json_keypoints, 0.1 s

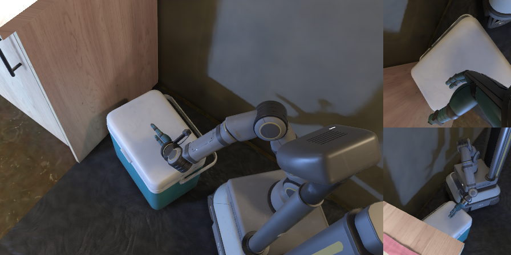R 388 400 441, 89 44 -9, 1 -22 -97, 70, tips 13 -2 105, 18 81 105, 4 81 105. Camera -233 494 1638, 45 -16 -88, -22 -97 7
{"arm": {"points": [281.1, 346.7, 451.9, 387.9, 409.6, 484.7, 388.6, 389.5, 396.8], "thumb": [13.0, -2.1, 104.7], "index": [17.8, 80.6, 105.4], "middle": [3.5, 80.6, 105.4]}}

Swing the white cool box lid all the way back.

{"arm": {"points": [263.3, 402.5, 443.9, 377.4, 446.7, 481.7, 374.5, 439.8, 392.5], "thumb": [13.0, -2.0, 104.7], "index": [17.8, 79.7, 105.0], "middle": [3.6, 80.8, 105.4]}}
